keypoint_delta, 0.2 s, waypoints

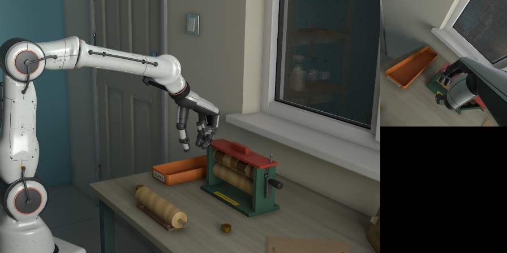R 17 548 1746, -1 100 1, 76 0 66, 38, tips 21 36 177, 34 96 178, 9 97 178, -14 57 94, -30 55 85. Base. Camera 1485, 0 27 96, 100 -1 0

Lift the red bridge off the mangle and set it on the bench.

R545472492503500504500499494t500500499i500500500m500501500r500500499l500501499 B500500500
